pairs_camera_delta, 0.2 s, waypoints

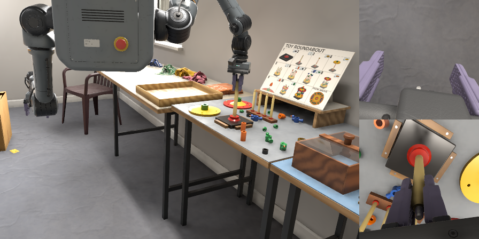R 267 -146 1473, -4 95 32, -92 -16 36, 17. L -755 -30 1689, -16 85 51, 99 12 12, 94. Base. Camera 1300, 4 -95 -32

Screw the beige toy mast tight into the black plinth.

R: position x=-1 y=+0 z=+0 grip=+13 | L: position x=+0 y=+0 z=+0 | base forward=+0 left=+0 turn_left=+0.0
